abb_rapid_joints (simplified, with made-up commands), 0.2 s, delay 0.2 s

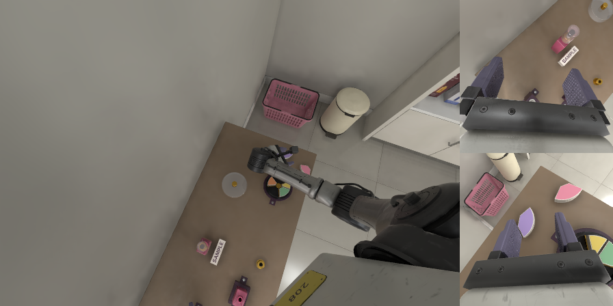R joints -4 20 -19 83 -23 -103 -55, 302 -409 80, -23 -74 -63, -96 29 0, 54. L joints -60 -6 9 134 47 -39 120, 147 207 217, 68 -30 -67, -40 -91 0, 94. Torso joints 660. Base. Head -39 69. Camera 203 -35 933, 28 -23 -93, -63 -78 0
T_ROB_R: MoveAbsJ [-3.6,20.4,-19.4,83.0,-22.9,-102.8,-55.2], v10, fine, tool0;
T_ROB_R: g_MoveTo 54.1;
T_ROB_L: MoveAbsJ [-60.0,-6.1,8.6,133.5,47.0,-39.1,119.9], v10, fine, tool0;
T_ROB_L: g_MoveTo 94.0;
Set_torso [659.9];
Set_base [0.0,0.0,0.0];
Set_head [-39.0,68.8];

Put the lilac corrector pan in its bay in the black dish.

T_ROB_R: MoveAbsJ [4.2,18.0,-11.0,68.2,-18.8,-103.1,-49.4], v300, fine, tool0;
T_ROB_L: MoveAbsJ [-60.1,-6.1,8.6,133.5,47.0,-39.1,119.9], v10, fine, tool0;
Set_base [0.0,0.1,0.0];
Set_head [-38.8,68.8];
